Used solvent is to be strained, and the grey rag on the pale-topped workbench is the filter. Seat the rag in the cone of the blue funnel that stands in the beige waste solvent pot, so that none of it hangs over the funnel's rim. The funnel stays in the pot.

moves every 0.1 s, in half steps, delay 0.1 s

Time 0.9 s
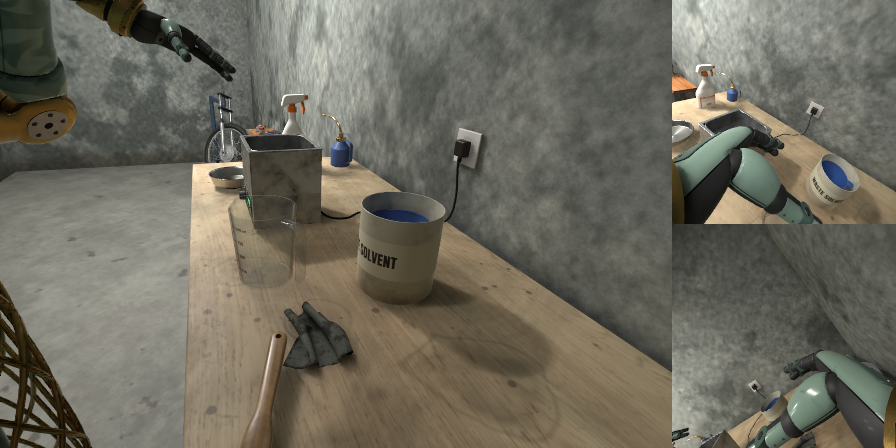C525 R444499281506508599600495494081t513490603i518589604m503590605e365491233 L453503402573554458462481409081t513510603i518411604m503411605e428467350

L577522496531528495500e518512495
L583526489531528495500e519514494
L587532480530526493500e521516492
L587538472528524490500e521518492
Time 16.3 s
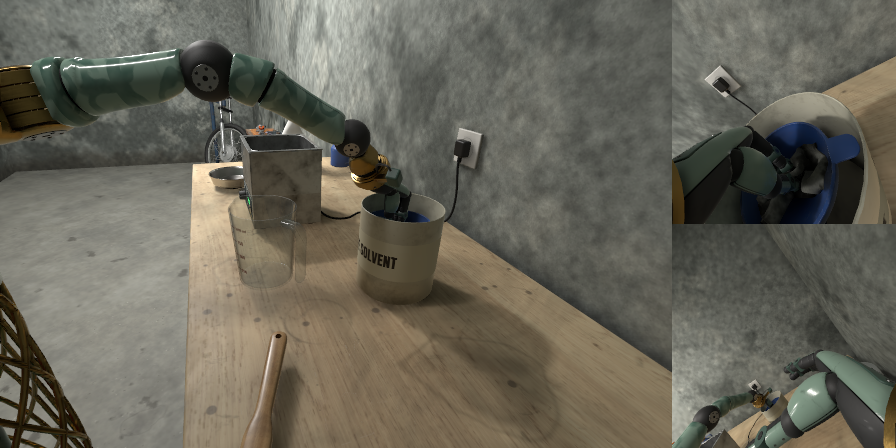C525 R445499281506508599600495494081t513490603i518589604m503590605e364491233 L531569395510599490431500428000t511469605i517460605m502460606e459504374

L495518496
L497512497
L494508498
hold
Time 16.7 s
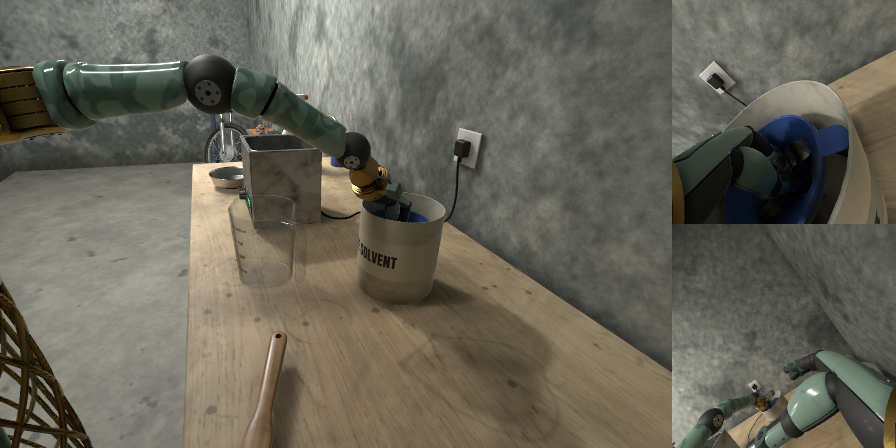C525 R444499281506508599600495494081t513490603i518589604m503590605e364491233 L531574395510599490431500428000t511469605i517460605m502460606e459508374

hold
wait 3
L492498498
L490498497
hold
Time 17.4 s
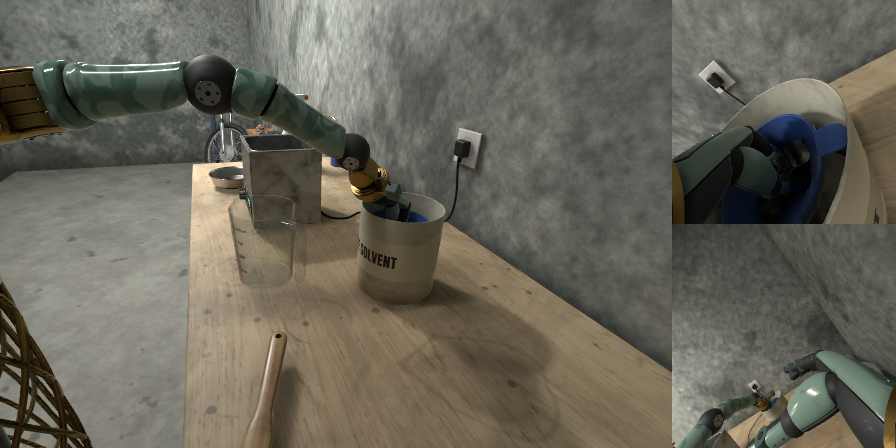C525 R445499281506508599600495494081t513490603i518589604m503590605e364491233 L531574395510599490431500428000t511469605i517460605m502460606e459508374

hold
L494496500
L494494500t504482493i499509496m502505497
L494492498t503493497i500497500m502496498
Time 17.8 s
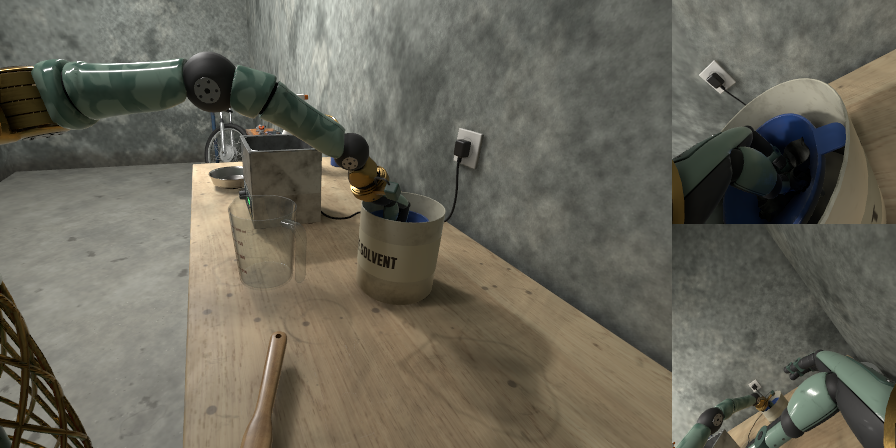C525 R445499281506508599600495494081t513490603i518589604m503590605e364491233 L531574395510599490431500428000t511469605i517460605m502460606e459507374

L494492498t502503499i501490500m501489499
Lt502505500i501488501m501488500
Lt502507500i501489500m501490500
L494498500t501504500i500494500m500496500
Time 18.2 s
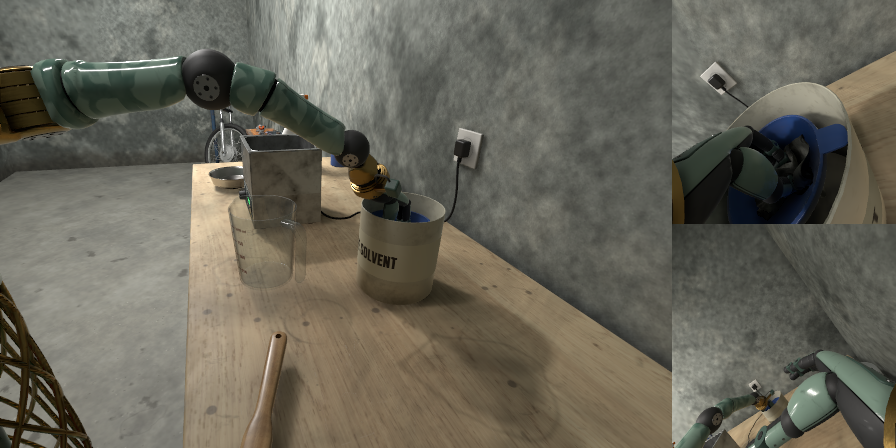C525 R444499281506508599600495494081t513490603i518589604m503590605e364491233 L531573394510599490431500428010t512472604i518450605m503449605e459507374

Li500499500m500499500
Lt500503500i500498500m500497500
L494492498t500504500i500498500
L494484498m500497500
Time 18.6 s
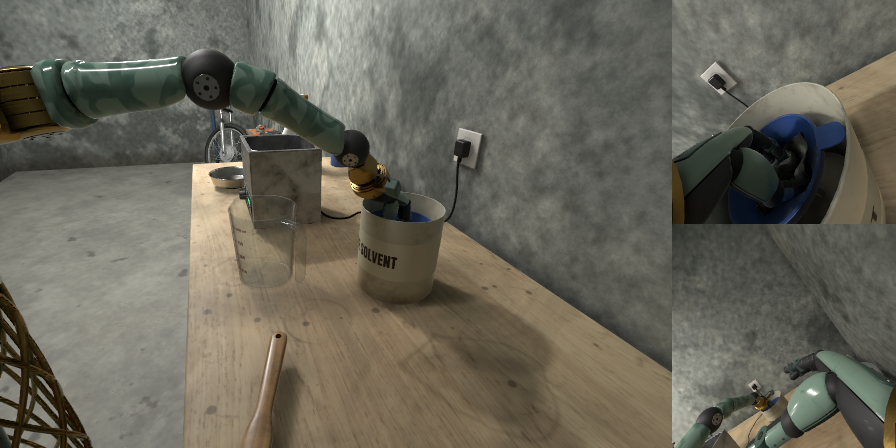C525 R444499281506508599600495494081t513490603i518589604m503590605e364491233 L531573395510599490431500428016t513475604i518446605m503446605e459506374

L494472500
L494458500
L492444498497500497500
L492436498496500494500
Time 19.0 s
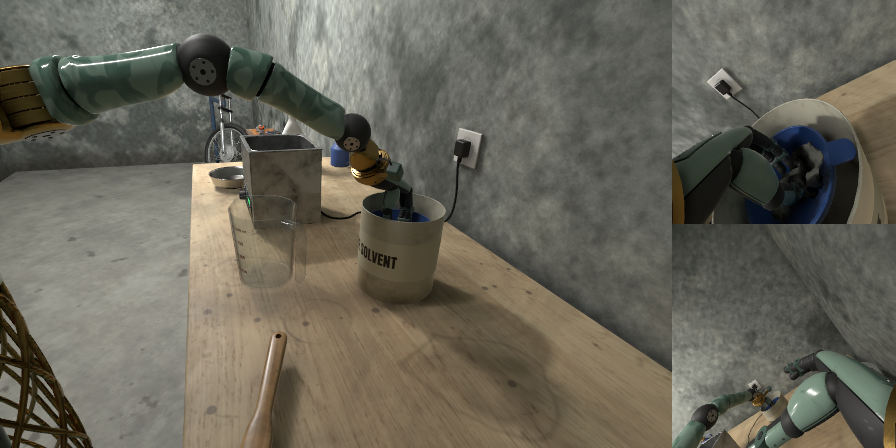C525 R445499281506508599600495494081t513490603i518589604m503590605e364491233 L531565395510599490431500428021t513478604i518444605m503444605e458502374

L494432500492500491500e484460516
L493432502489500488500e481460521
L493438502487500487500e481466519
L494446500489500488500e482472515
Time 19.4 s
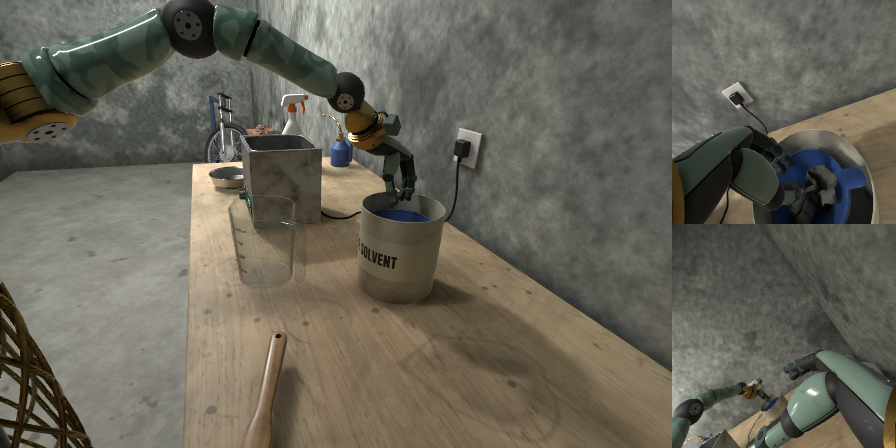C525 R444499281506508600600495494081t513490603i518589604m503590605e364491233 L531550395518597483431500428021t513478604i518444605m503444605e454491377

L494460500492500491500
L494474500494500494500
L496486499
L496494499501500498500
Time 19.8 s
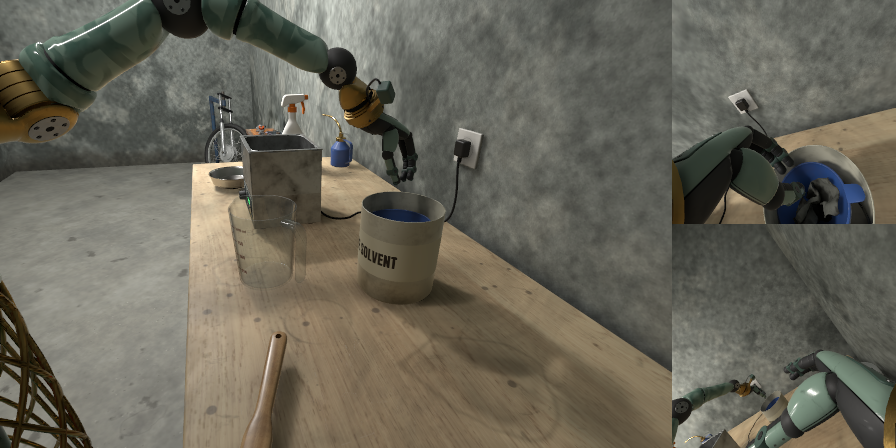C525 R444499281506508599600495494081t513490603i518589604m503590605e364491233 L530543395523594477431499428021t513478604i518444605m503444605e450485381

hold
hold
L486484498497500497500t500503500i500496500m500497500
L474468496494500494500t500512500i500488500m500488500
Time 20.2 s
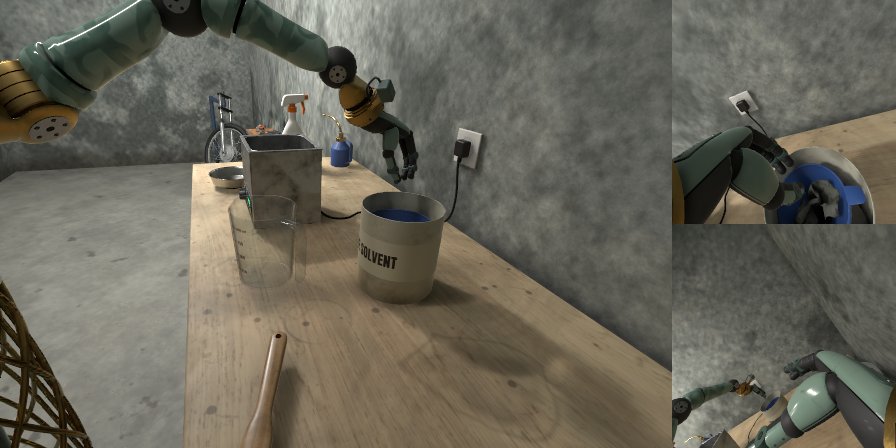C525 R445499281506508599600495494081t513490603i518589604m503590605e364491233 L531542395524594477431500428021t513478604i518444605m503444605e450485381

L458446493490500491500t500520500i500480500m500482500
L444430490488500486500t500525500i500475500m500478501
L439432488486500485500t500522499i500480499m500477500
L440446489486500485500t500515498
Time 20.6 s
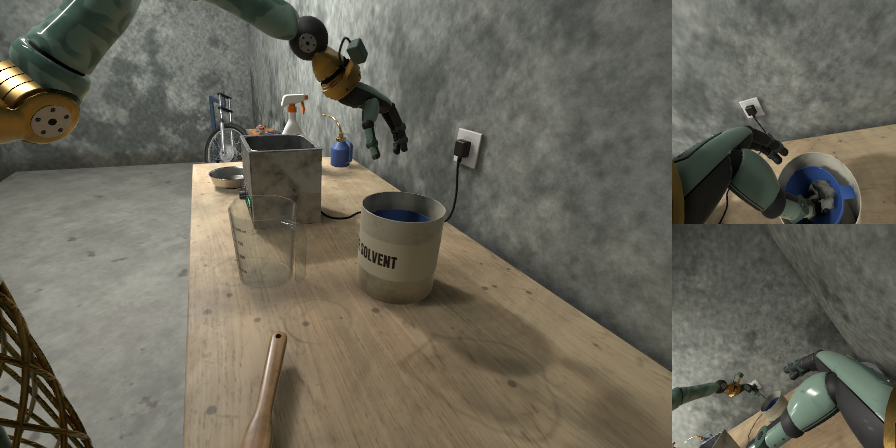C525 R444499281506508600600495494081t513490603i518589604m503590605e364491233 L522529393532590469431500428065t513500605i518420606m503423606e440474383

L454466491489500488500i500493499
L470482494492500493500
L487494496495500496500
L494500498t500501500
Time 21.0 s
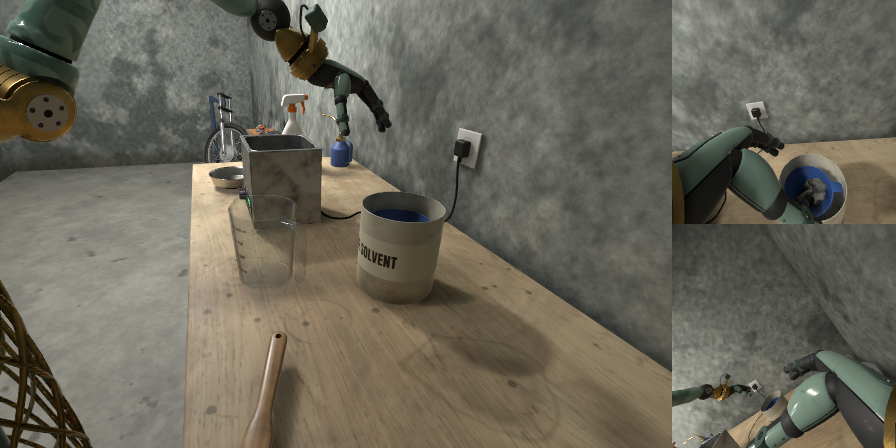C525 R444498281506508599600495494081t513490603i518589604m503590605e364491233 L513522391540584463431500427081t513510603i518411604m503411606e428466385

hold
hold
L496498501
hold
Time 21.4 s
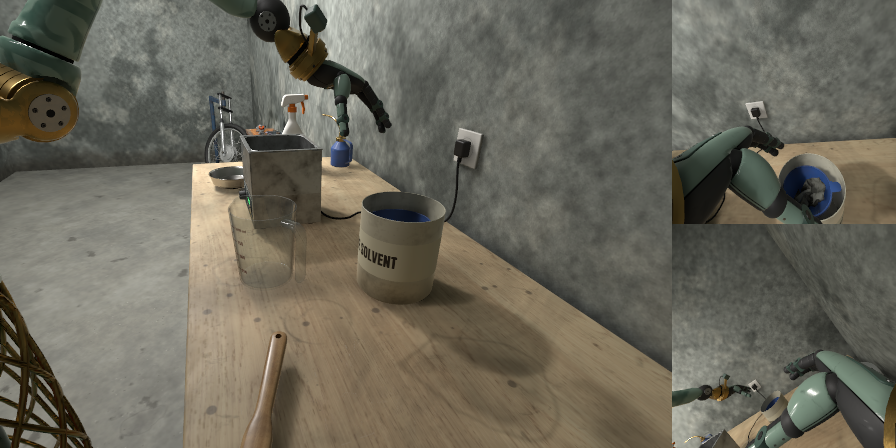C525 R445499281506508599600495494081t513490603i518589604m503590605e364491233 L513522391540584462431500427081t513511603i518411604m503411605e428466385

hold
hold
hold
hold
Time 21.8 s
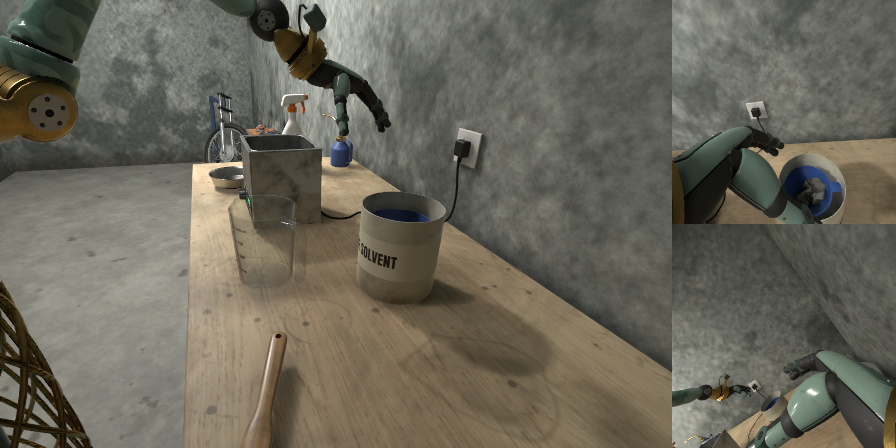C525 R444499281506508599600495494081t513490603i518589604m503590605e364491233 L513522391540584462431500427081t513511603i518411604m503411605e428466385

hold
hold
hold
hold
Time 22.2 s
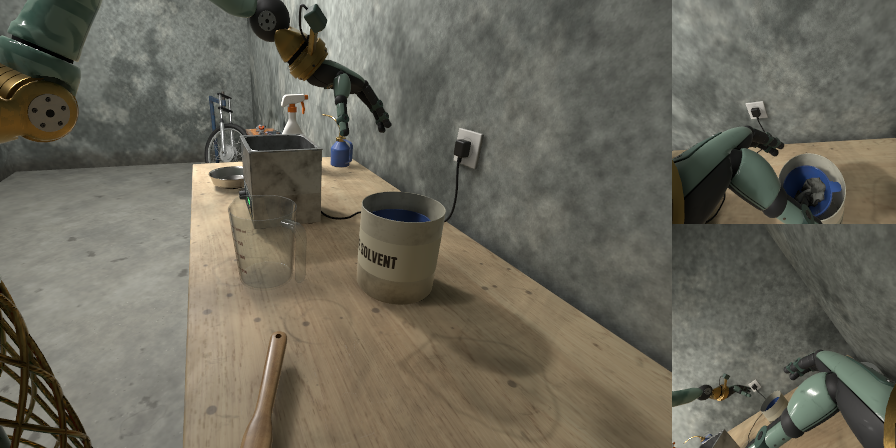C525 R444499281506508599600495494081t513490603i518589604m503590605e364491233 L513522391540584462431500427081t513511603i518411604m503411605e428466385

hold
hold
hold
hold
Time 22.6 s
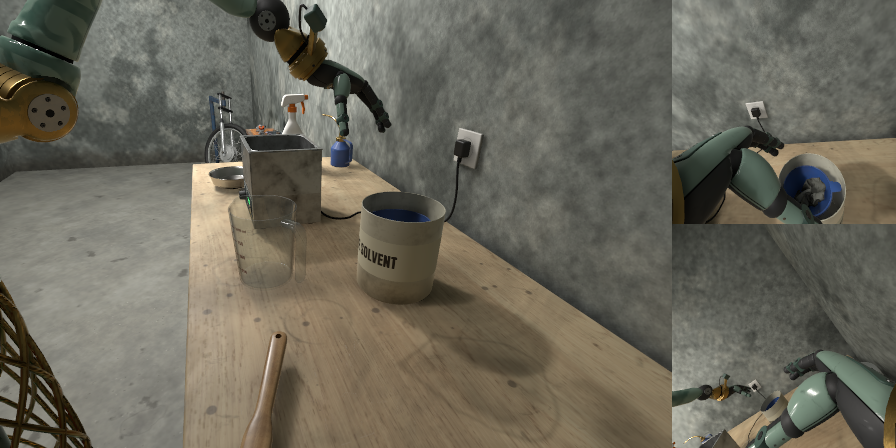C525 R444499281506508599600495494081t513490603i518589604m503590605e364491233 L513522391540584462431500427081t513511603i518411604m503411605e428466385

done
